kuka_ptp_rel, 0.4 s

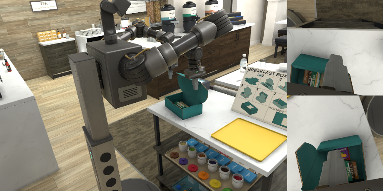R joints 114 16 -115 114 -65 11 100, 477 -121 224, 6 0 -100, -100 7 -6, 0. L joints 106 29 -117 98 -69 11 64, 542 243 177, 0 0 -100, 100 -6 0, 0. Torso joints 790. Base. Camera -284 -1033 719, 38 83 -41, 88 -46 -10

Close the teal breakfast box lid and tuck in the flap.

R: PTP_REL {A1 -3.54, A2 1.22, A3 -5.43, A4 -13.90, A5 1.67, A6 3.29, A7 -14.80}
L: PTP_REL {A1 -0.75, A2 -4.47, A3 -0.32, A4 -9.48, A5 -0.19, A6 3.14, A7 -4.46}
L: GRIP(2.2)
